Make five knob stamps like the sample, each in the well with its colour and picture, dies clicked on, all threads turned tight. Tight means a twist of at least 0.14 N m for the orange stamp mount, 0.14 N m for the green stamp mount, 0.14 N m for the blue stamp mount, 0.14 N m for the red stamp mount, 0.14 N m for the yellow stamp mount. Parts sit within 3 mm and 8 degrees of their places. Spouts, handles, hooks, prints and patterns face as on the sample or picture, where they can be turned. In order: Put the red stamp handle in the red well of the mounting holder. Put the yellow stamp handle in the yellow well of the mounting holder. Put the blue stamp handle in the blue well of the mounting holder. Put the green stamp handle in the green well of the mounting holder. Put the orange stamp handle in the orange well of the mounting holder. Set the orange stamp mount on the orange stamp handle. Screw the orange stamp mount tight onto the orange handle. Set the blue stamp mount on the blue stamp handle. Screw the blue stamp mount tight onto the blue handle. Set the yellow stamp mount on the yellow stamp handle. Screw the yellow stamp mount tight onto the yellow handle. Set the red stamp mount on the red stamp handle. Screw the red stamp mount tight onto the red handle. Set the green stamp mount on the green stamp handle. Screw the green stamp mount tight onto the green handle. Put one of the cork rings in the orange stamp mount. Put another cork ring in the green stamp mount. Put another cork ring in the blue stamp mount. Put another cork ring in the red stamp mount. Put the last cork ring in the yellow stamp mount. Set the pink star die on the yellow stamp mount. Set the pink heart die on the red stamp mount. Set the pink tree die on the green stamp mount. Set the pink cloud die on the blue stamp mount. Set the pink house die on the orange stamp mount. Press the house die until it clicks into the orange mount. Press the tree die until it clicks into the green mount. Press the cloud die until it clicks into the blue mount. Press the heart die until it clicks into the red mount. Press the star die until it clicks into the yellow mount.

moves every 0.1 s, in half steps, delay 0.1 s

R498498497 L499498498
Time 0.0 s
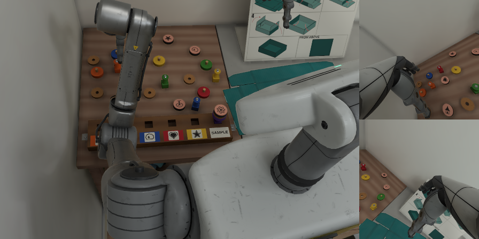C559 R585660439500600500473500596104t509490633i525612635m507613635r489613631e670639390 L468687422500600500527500404104t509510633i525388635m506387635r489387631e473706347

R498494497 L499494498
R500482497e497486502 L498482497e500484500
R500466497e498470501 L499468496e499468498
R499452496e497458502 L499452496e500454500
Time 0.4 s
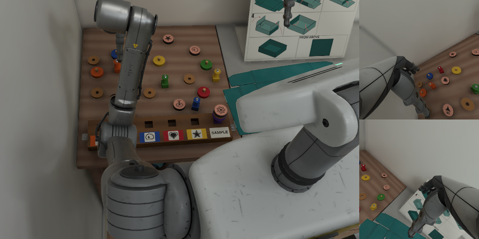C559 R585658439500600500473500596104t509490633i525612635m507613635r489613631e670638390 L468685422500600500527500404104t509510633i525388635m506387635r489387631e473705347

R498442494e495452504 L499444496e499448506
R498444497e495452504 L499444498e499448506
R499450498e497454502 L499450498e498452504
R499456498e497460502 L499456498e498456501
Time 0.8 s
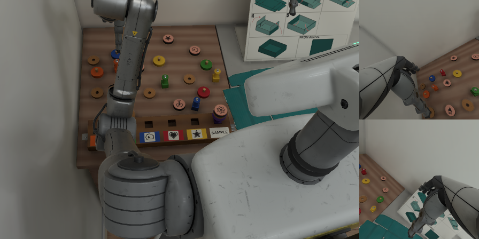C559 R585646439500600500473500596104t509490633i525612635m507613635r489613631e670625390 L468673422500600500527500404104t509510633i525388635m506387635r489387631e473692348

R499454498e497460502 L499456498e500456500
R498454497e497458502 L498454497e500454500
R499454496e497458502 L499454496e500456500
R499458496e497462502 L499460496e499460498
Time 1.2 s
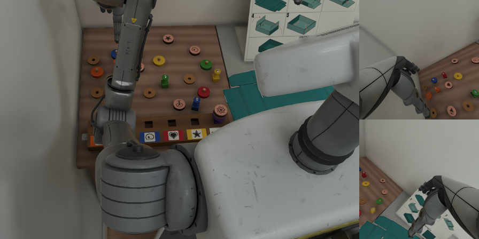C559 R585637439500600500473500596104t509490633i525612635m507613635r489613631e670616390 L468664422500600500527500404104t509510633i525388635m506387635r489387631e473683348

R498468497e498468501 L499470498e499466493
R498484497 L499484498e501480494
hold
hold
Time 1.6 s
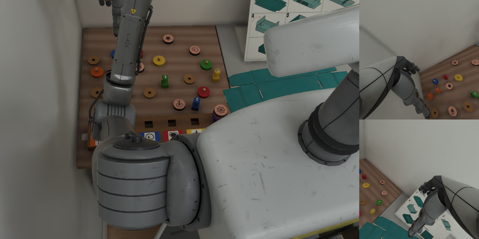C559 R585633438500600500473500596104t509490633i525612635m507613635r489613631e670611390 L468660422500600500527500404104t509510633i525388635m506387635r489387631e473678347

R499496498
hold
hold
L502504493500498500500
L512522486500492500500e502516480
